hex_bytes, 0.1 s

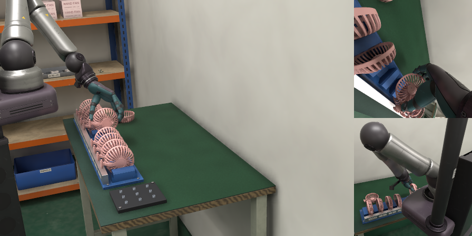R -292 515 1536, 1 77 -64, 92 25 32, 87, tips 15 -3 125, 21 100 125, 4 98 125, -12 94 122, -28 94 108. Base. Camera 1408, -2 32 95, 100 5 0

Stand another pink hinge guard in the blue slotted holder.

8008008008008008003DE800800800800800800800800800800800800800800800800800800
